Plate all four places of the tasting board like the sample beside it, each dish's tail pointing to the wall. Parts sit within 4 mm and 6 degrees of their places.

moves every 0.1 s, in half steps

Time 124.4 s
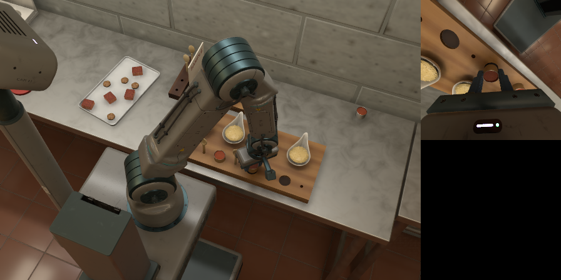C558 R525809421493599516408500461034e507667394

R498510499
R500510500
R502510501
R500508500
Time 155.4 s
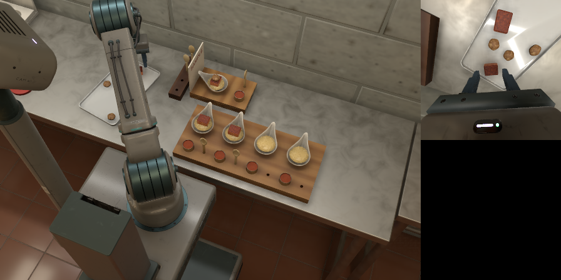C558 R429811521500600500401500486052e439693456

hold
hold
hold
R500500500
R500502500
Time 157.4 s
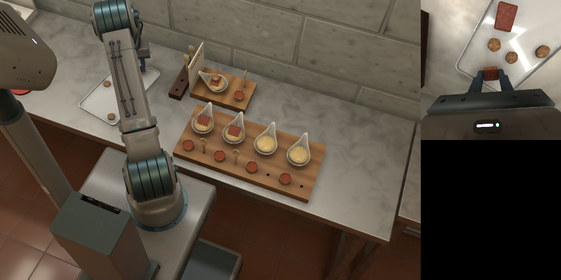C558 R429817521500600500401500486034e439696459

R504480495
R515454482500502500500
R531428465500506500500
R556410440500510500500
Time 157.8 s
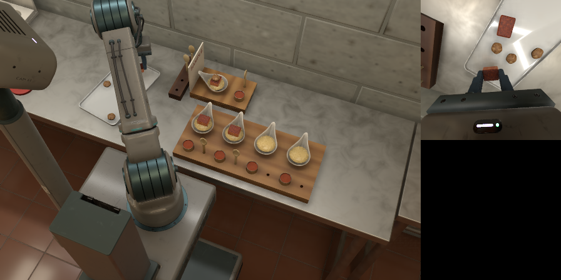C558 R432808517500600500401500488034e441688454

R574408420500512500500
R586422411499514502500
R591444409497514501500e539432423
R595470411498514499500
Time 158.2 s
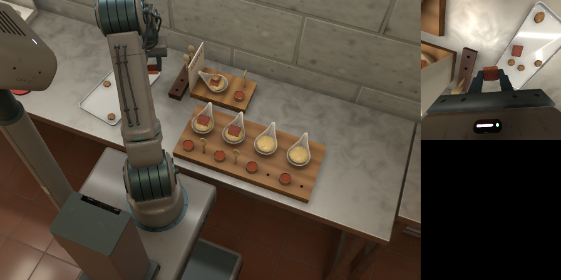C558 R449792500499600501400499498034e450671436

R594488412498514499500
R597496416498514499500
R599500418498514499500
R598500420498514499500
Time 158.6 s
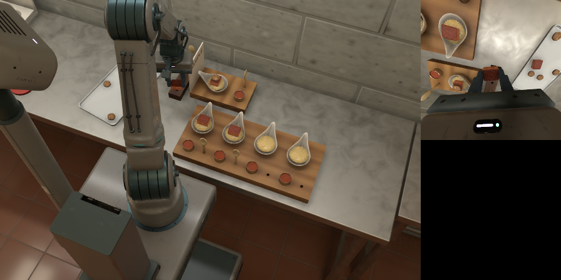C558 R469790482500600500400500508034e458664426

R602500422498514499500
R605500425500514500500
R604500427500514500500
R606500428498514499500
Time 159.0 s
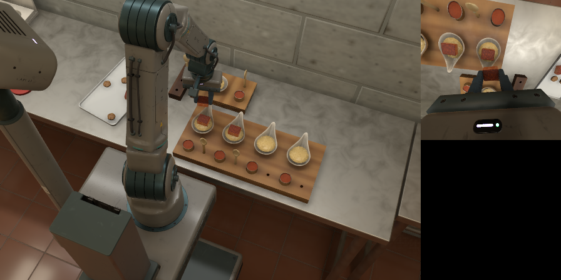C558 R491790465499600500402499518034e467660418

R607500430498516499500
R610500433499516497500
R611500436499514497500
R609504440500512500500
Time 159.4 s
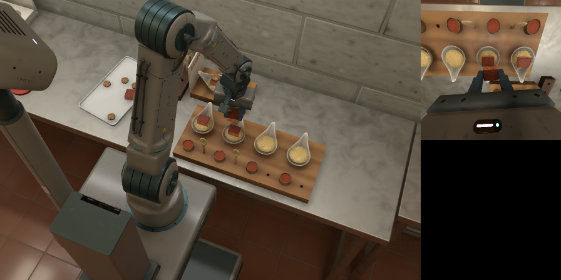C558 R514790451500600500404500529034e476660415

R605512446500512500500
R588526455498512499500
R570538465498510499500
R545540479
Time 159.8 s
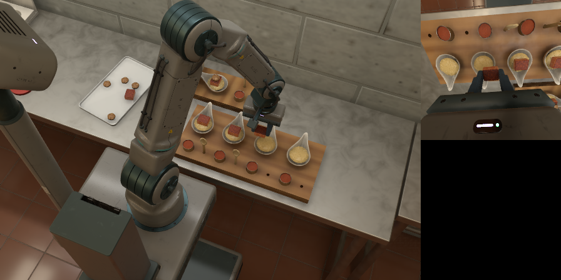C558 R533795441499600500407499537034e489665417

R526534489501502498500
R510520495
R503510499
hold
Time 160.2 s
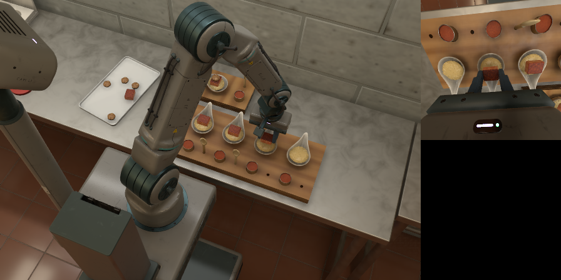C558 R537800440500600500407500538034e494667419

hold
hold
R500506500
R500514500
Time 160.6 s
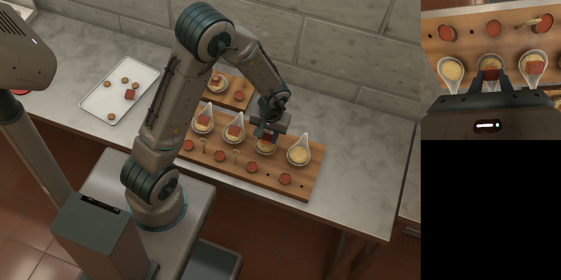C558 R537801440500600500407500538034e494668419

R500518500500502500500
R501516498
R501512498
R500506500
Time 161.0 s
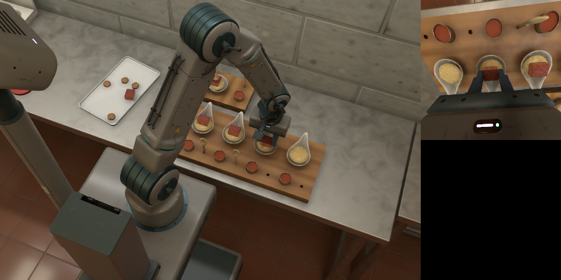C558 R537804440500600500408500539034e496669420

hold
hold
R500504500500500500514
hold
hold
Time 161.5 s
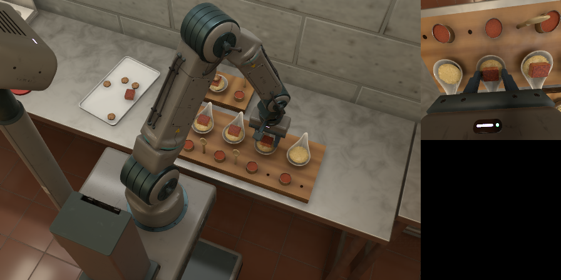C558 R537805440500600500408500539048e496670421

hold
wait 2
R500492500
R500482500e483492500
R497470501
